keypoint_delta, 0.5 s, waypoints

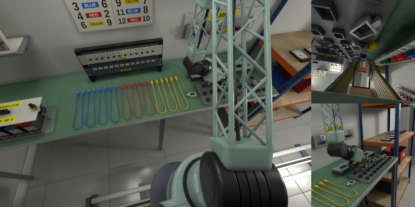R 489 673 649, 86 48 19, -22 1 97, 20. Base. Camera 1579, 0 84 55, 100 0 0

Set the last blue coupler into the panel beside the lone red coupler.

R568430536447567495450567480 B500500500
